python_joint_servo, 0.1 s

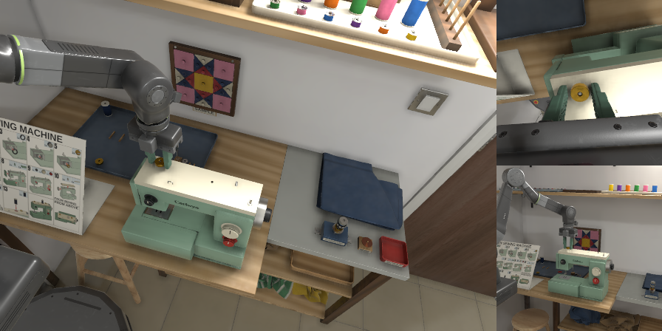R joints 36 31 82 0 67 149, 421 -340 286, 0 0 -100, -8 -100 0, 34. Torso joints 525. Base. Camera -25 -602 892, 64 6 -77, 23 -96 12
arm.servo_j([0.622, 0.545, 1.437, -0.002, 1.161, 2.597])
arm.gripper.move(0.034)
torso.move(0.525)
base.move(0.000, 0.000, 0.000)

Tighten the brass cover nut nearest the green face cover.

arm.servo_j([0.624, 0.544, 1.438, 0.000, 1.157, 2.105])
